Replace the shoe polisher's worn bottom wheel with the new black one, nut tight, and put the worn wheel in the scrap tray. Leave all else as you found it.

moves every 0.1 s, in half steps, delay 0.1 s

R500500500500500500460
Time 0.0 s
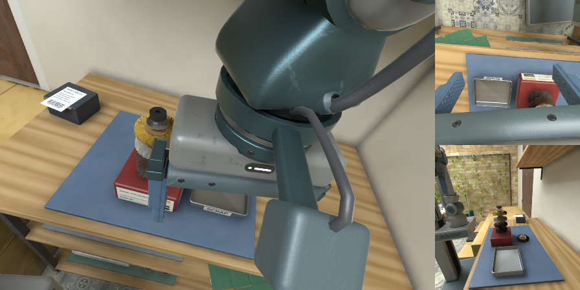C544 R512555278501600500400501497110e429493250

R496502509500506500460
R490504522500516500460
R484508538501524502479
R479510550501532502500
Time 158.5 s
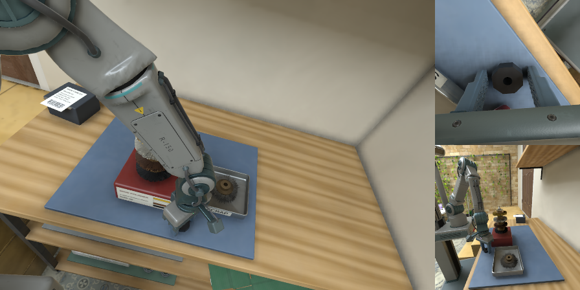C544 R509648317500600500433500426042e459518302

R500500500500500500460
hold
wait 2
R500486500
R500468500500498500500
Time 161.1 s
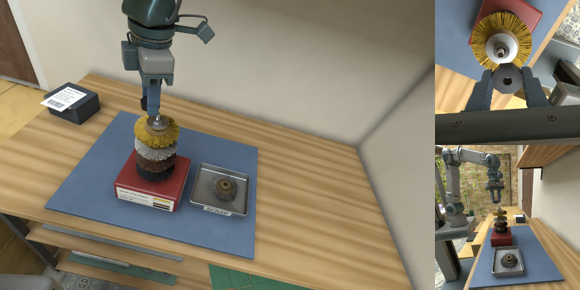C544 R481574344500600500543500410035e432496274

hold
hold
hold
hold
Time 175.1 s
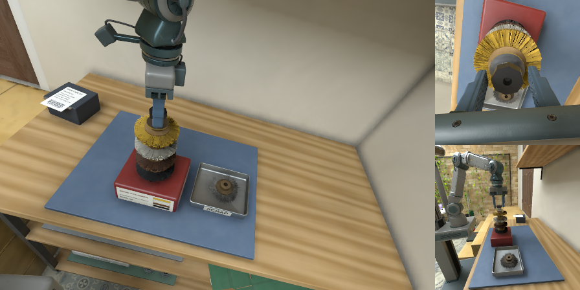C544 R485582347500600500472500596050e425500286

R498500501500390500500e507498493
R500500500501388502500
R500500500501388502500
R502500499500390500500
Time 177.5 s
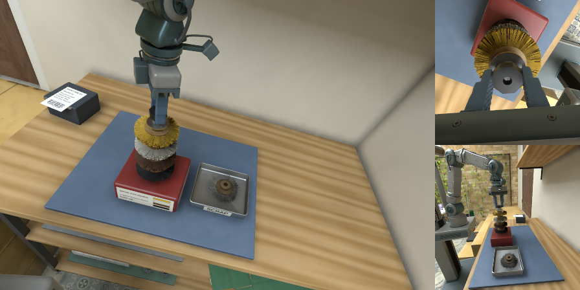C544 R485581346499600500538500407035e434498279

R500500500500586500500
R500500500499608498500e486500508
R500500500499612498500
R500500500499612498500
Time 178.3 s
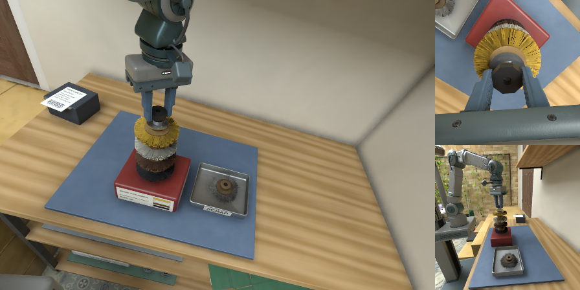C544 R485581347500600501413500450035e431498281

R500502500497612499500
R500502500497612499500
R500502500497612499500
R500502500498610501500e484506517
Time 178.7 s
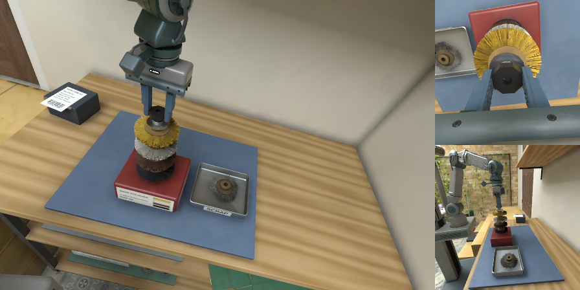C544 R485582347501600501404500529035e429499282

R500502500498610501500
R500502500498612501500
R500502500498612501500
R500502500498612501500
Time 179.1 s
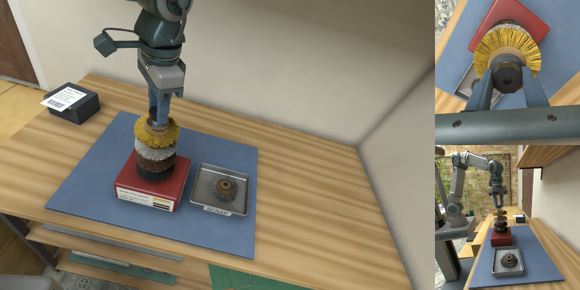C544 R485582347501600501465500594035e425500285

R500502500498612501500
R500502500498612501500
R500502500498612501500e479510523
R500502500498610501500
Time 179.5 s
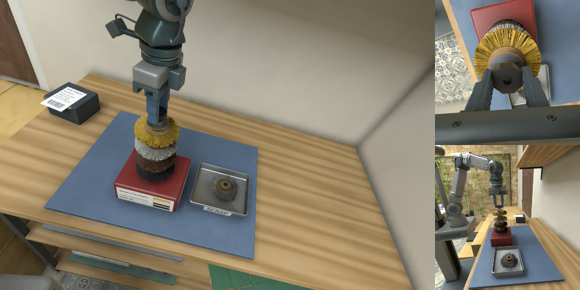C544 R485582347501600500535500594035e423501287

R500502500498610501500
R500502500498612501500
R500502500498612501500
R500502500498612501500e468520536
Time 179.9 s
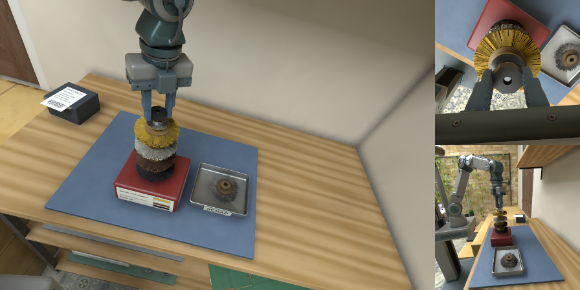C544 R484582347500600500592500539035e418503292

R502502499498608501500
R502502499498588501500
R502500499500564500500
R502500499500534500500
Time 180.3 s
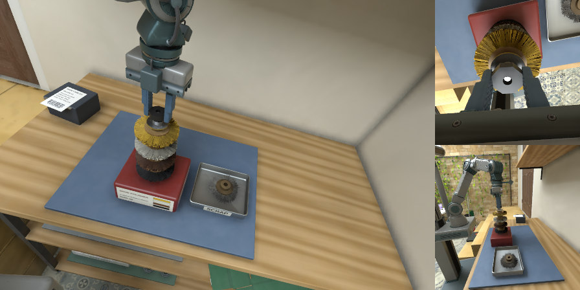C544 R484582347500600500596500471035e412507299

R502500499498512501500
hold
hold
R500500500500500500515
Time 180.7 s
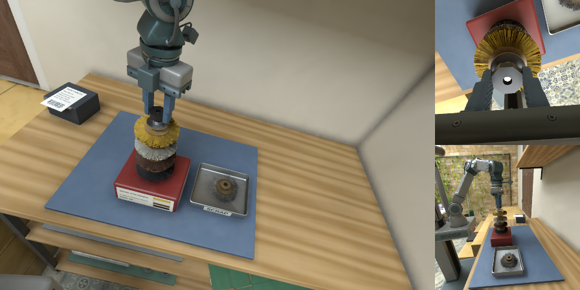C544 R484582347500600500592500461035e411508300

hold
hold
hold
R500500500498492501500
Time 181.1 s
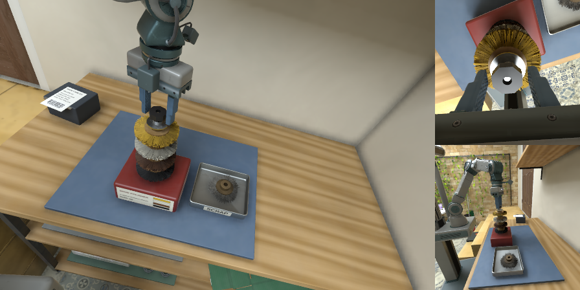C544 R484582347500600500592500461050e411508300

R500500500500454500500
R500500500501412502500
R501500497501392502500
R502500499500388500500
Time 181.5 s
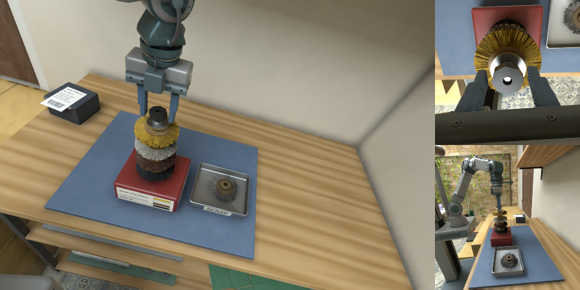C544 R485582346500600500600500502050e414506297

R498500501500388500500
R498500501500388500500
R500500500501388502500
R500500500501388502500
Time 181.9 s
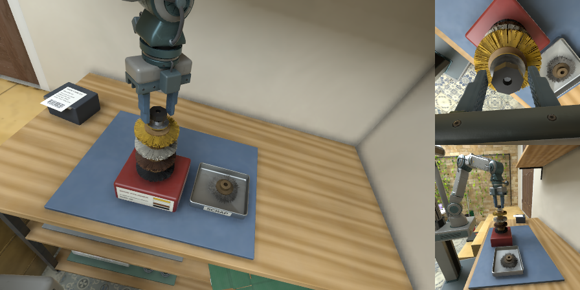C544 R485582347500600500566500575050e420502291

R500500500501388502500
R500500500500388500500
R500500500500388500500
R500498500501388502500
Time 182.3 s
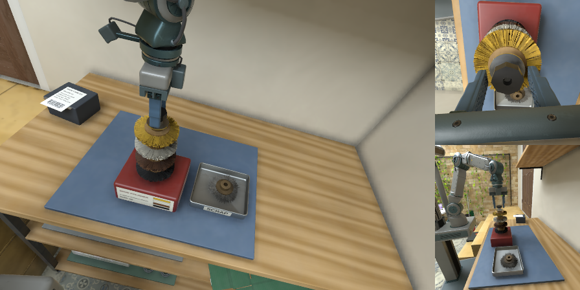C544 R485582347500600500491500600050e424500287

R500498500501388502500
R500500500500388500500e507498493
R500500500500388500500
R500500500501388502500
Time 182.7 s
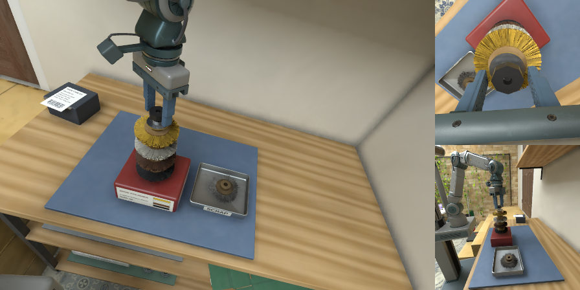C544 R485582347500600500421500561050e427499284

R502500499501390502500
R500500500500390500500
R498500501500388500500
R500500500500388500500
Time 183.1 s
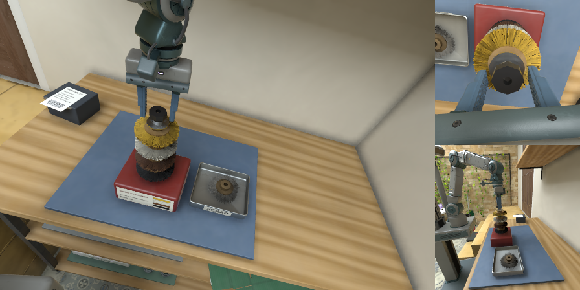C544 R484582347500600500401500484050e430499282

R502500499501388502500
R500500500501392502500
R500500500500410500500
R498500501502436499500
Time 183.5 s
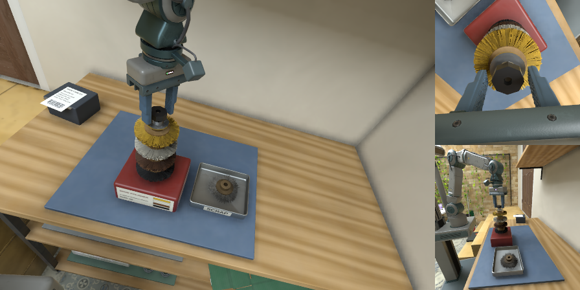C544 R485582347500600500442500418050e432499281

R497500499500466500500
R500500500500488500500
hold
R500500500500502500460
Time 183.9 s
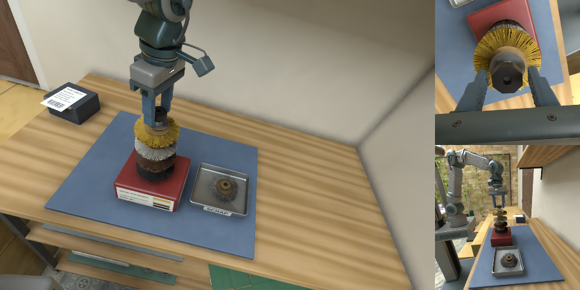C544 R485582347500600500462500408050e432499280

R499498498500502500460
R500498500500500500460
R500500500500500500490
R500500500500508500490
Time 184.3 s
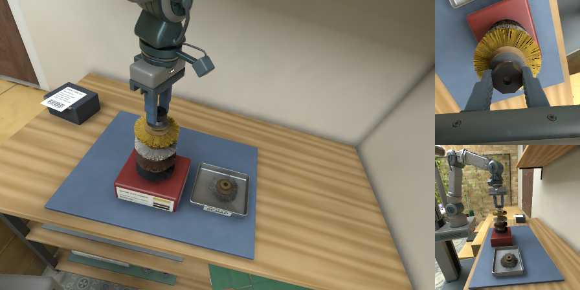C544 R485582347500600500461500408035e432499280

R500500500500546500490
R500500500500586500500
R500500500500608500500
R500500500500612500500e485502509
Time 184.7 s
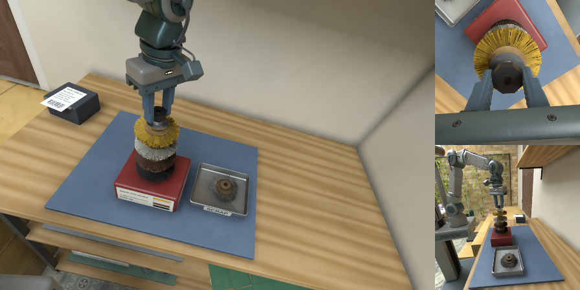C544 R485582347500600500427500432035e432499280

R500500500499612498500
R500500500499612498500
R500500500499612498500
R499500498499612498500
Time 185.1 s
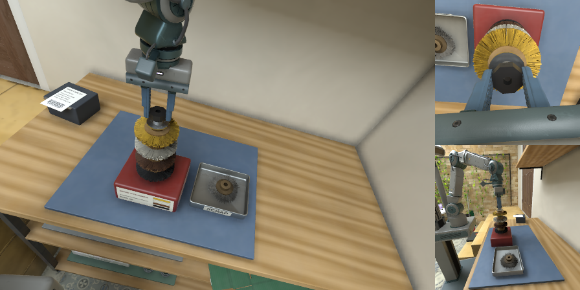C544 R485582347500600500400500507035e429499282

R499500498499612498500
R499500498497612499500
R499500498497612499500
R499500498497612499500
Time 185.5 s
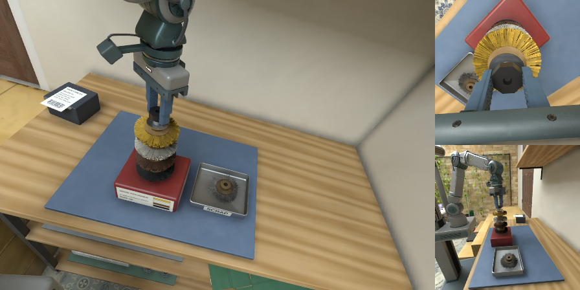C544 R485582347500600501437499578035e427500284

R499500498497612499500
R499500498497612499500e479506520
R499500498497612499500
R500500500497612499500
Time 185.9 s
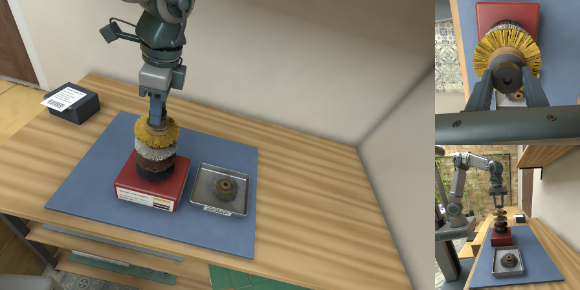C544 R485582347500600501514499599035e424500286

R500500500497612499500
R500500500497612499500
R500500500498612501500
R500500500498612501500e472518534
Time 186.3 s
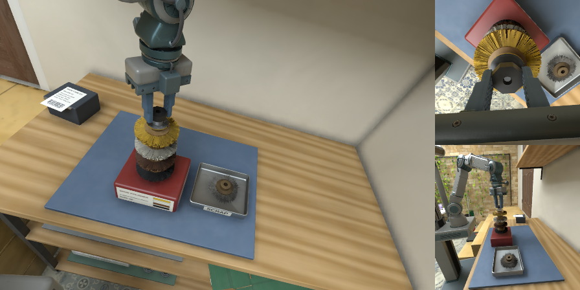C544 R485582346500600501582499558035e420502290

R500500500498612501500
R500500500498608501500
R500500500498590501500
R500500500498564501500
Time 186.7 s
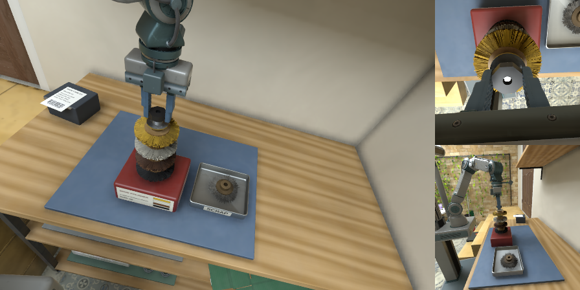C544 R484582346501600501598500482035e414505297

R500500500498534501500
R500500500498512501500
hold
hold
